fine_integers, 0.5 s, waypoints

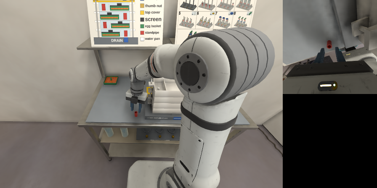R 399 194 76, -17 5 -98, -28 -96 0, 36. Base. Head 1 43. Camera 6 152 572, 73 2 -68, 2 -100 0
39943,19370,7584,-30692,4410,2756,3583,0,0,0,250,7521

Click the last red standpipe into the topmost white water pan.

40100,19469,3782,-30699,4411,2783,3583,6,4,-1,246,7520
